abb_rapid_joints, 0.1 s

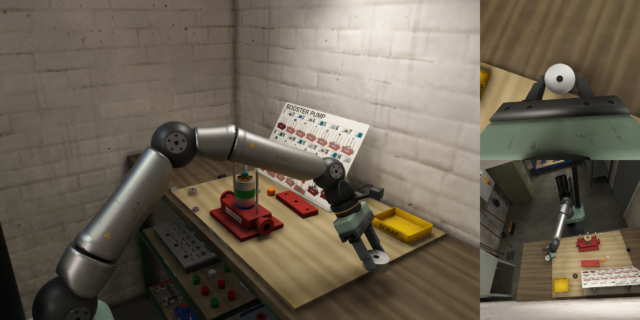R joints -13 40 -36 78 -8 46 59, 680 -210 69, 23 -52 -82, -91 -40 0, 57. Torso joints 321. Base. Camera 27 -688 597, 48 80 -35, 85 -52 -1
MoveAbsJ [-13.3,39.7,-36.2,78.2,-7.6,46.5,58.6], vmax, fine, tool0;
g_MoveTo 57.5;
Set_torso [321.4];
Set_base [0.0,0.0,0.0];

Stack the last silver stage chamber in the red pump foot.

MoveAbsJ [-16.0,33.3,-35.1,82.2,-9.6,45.4,53.7], vmax, fine, tool0;
g_MoveTo 51.5;
